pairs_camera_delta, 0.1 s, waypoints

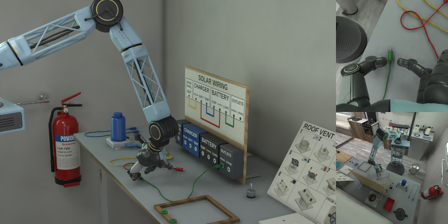R -103 247 2057, -32 67 67, 72 -29 63, 24, tips 0 -25 157, 30 125 157, 0 23 160, -30 125 157. Camera 780, 0 -97 -25

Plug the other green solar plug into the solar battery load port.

position x=-4 y=+5 z=+5 rotation rx=+0.0 ry=-0.4 rz=-0.3 grip=+1 thumb thumb_x=+0 thumb_y=-1 thumb_z=+1 index index_x=+0 index_y=+0 index_z=+0 middle middle_x=+0 middle_y=+0 middle_z=+0 ring ring_x=+0 ring_y=+0 ring_z=+0
